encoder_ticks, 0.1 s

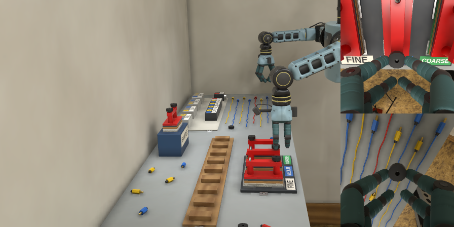R joints 112 96 -113 112 -93 89 -6, 371 -453 133, 0 0 -100, -92 -39 0, 22, tips 19 -19 131, 19 20 131, -19 13 129, -19 -13 130. L joints 34 107 -56 96 -77 69 -98, 330 574 105, 1 0 -100, 1 -100 0, 21, tips 19 18 131, 19 -19 131, -19 -8 128, -19 9 128. Torso joints 742. Base. Camera 383 2104 596, 19 -95 -24, -98 -18 -6
3318,3144,762,3326,990,3064,1976,22,19,-19,131,19,20,131,-19,13,129,-19,-13,130,2436,3270,1416,3144,1174,2829,928,21,19,18,131,19,-19,131,-19,-8,128,-19,9,128,742,0,0,2048

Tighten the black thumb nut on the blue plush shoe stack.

3317,3143,762,3325,990,3064,1976,6,19,-14,130,19,13,129,-19,13,129,-19,-13,130,2446,3249,1415,3108,1166,2844,511,6,19,13,130,19,-13,130,-19,-12,130,-19,13,130,742,0,0,2048
